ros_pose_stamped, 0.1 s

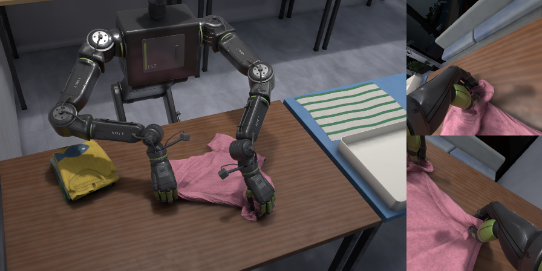R 538 -106 29, -4 16 -99, 99 -9 -5, 1, tips 16 42 122, 21 58 125, 4 57 124, -13 54 121, -27 56 109. L 680 140 15, 1 1 -100, -93 -37 -1, 13, tips 16 -37 122, 21 -63 124, 4 -67 125, -12 -64 122, -27 -66 109. Base. Camera 1398 -394 1138, -67 30 -68, 36 93 6
right_pose: {position: {x: 0.5383, y: -0.1062, z: 0.0287}, orientation: {x: -0.736, y: -0.672, z: -0.038, w: 0.072}}
right_gripper: {position: 0.0008}
right_thumb: {thumb_x: 0.0161, thumb_y: 0.0416, thumb_z: 0.1223}
right_index: {index_x: 0.0210, index_y: 0.0579, index_z: 0.1250}
right_middle: {middle_x: 0.0038, middle_y: 0.0568, middle_z: 0.1243}
right_ring: {ring_x: -0.0126, ring_y: 0.0542, ring_z: 0.1215}
right_little: {little_x: -0.0271, little_y: 0.0563, little_z: 0.1094}
left_pose: {position: {x: 0.6797, y: 0.1404, z: 0.0148}, orientation: {x: -0.828, y: 0.561, z: -0.002, w: 0.006}}
left_gripper: {position: 0.0131}
left_thumb: {thumb_x: 0.0159, thumb_y: -0.0367, thumb_z: 0.1220}
left_index: {index_x: 0.0208, index_y: -0.0630, index_z: 0.1242}
left_middle: {middle_x: 0.0038, middle_y: -0.0666, middle_z: 0.1245}
left_ring: {ring_x: -0.0124, ring_y: -0.0639, ring_z: 0.1216}
left_little: {little_x: -0.0273, little_y: -0.0656, little_z: 0.1090}
base: {forward: 0.0000, left: 0.0000, turn_left: 0.000}

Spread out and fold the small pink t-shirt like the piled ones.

right_pose: {position: {x: 0.5385, y: -0.1064, z: 0.0287}, orientation: {x: -0.736, y: -0.672, z: -0.038, w: 0.071}}
right_gripper: {position: 0.0004}
right_thumb: {thumb_x: 0.0162, thumb_y: 0.0463, thumb_z: 0.1208}
right_index: {index_x: 0.0207, index_y: 0.0543, index_z: 0.1235}
right_middle: {middle_x: 0.0039, middle_y: 0.0558, middle_z: 0.1239}
right_ring: {ring_x: -0.0126, ring_y: 0.0541, ring_z: 0.1215}
right_little: {little_x: -0.0272, little_y: 0.0567, little_z: 0.1094}
left_pose: {position: {x: 0.6797, y: 0.1405, z: 0.0145}, orientation: {x: -0.828, y: 0.561, z: -0.002, w: 0.007}}
left_gripper: {position: 0.0082}
left_thumb: {thumb_x: 0.0158, thumb_y: -0.0386, thumb_z: 0.1220}
left_index: {index_x: 0.0208, index_y: -0.0601, index_z: 0.1243}
left_middle: {middle_x: 0.0038, middle_y: -0.0637, middle_z: 0.1245}
left_ring: {ring_x: -0.0124, ring_y: -0.0616, ring_z: 0.1216}
left_little: {little_x: -0.0273, little_y: -0.0638, little_z: 0.1090}
base: {forward: 0.0001, left: 0.0001, turn_left: 0.000}
